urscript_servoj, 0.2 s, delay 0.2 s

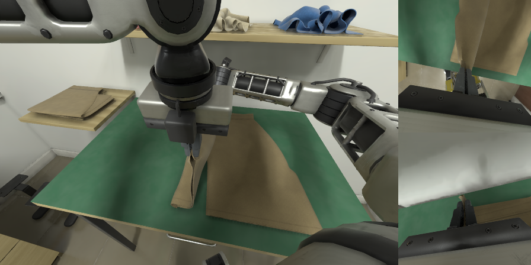R joints 76 47 -79 93 31 -72 84, 634 -302 919, 74 -30 -61, -46 -88 -13, 6. L joints 115 2 -85 105 109 -86 73, 289 -87 1013, 11 -8 -99, -52 -85 1, 3. Torso joints 336. Base. Head -22 42. Camera 118 -31 1216, 69 -28 -67, -37 -93 0
servoj([1.3322, 0.8251, -1.3768, 1.6184, 0.5391, -1.2640, 1.4608]) # right
rq_move(241) # right
servoj([2.0147, 0.0362, -1.4893, 1.8384, 1.8978, -1.4941, 1.2697]) # left
rq_move(248) # left
set_torso([0.336])
set_base([0.000, 0.000, 0.0000])
set_head([-0.3816, 0.7333])

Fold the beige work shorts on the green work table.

servoj([1.3325, 0.8246, -1.3768, 1.6180, 0.5382, -1.2644, 1.4612]) # right
rq_move(238) # right
servoj([2.0142, 0.0373, -1.4890, 1.8394, 1.8981, -1.4941, 1.2686]) # left
rq_move(245) # left
set_base([0.000, 0.000, -0.0002])
